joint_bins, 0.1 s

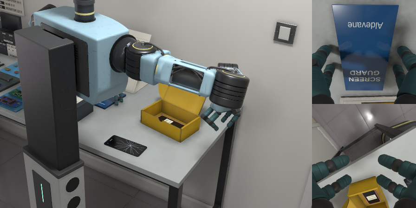R joints 90 83 -108 120 -100 74 59, 379 -345 164, 0 0 -100, -94 34 0, 39, tips 19 -28 112, 19 27 112, -19 27 112, -19 -28 112. L joints 20 52 -45 98 -129 78 133, 410 296 17, 0 0 -100, -16 99 0, 107, tips 19 62 131, 19 -62 131, -19 -61 131, -19 61 131. Torso joints 793. Base. Camera -745 -1016 986, 65 57 -50, 68 -73 5

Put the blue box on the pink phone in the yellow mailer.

128 128 128 128 128 128 128 89 128 128 128 128 128 128 128 128 128 128 128 128 128 128 128 128 128 128 128 236 128 123 128 128 133 128 128 133 128 128 123 128 128 128 128 128
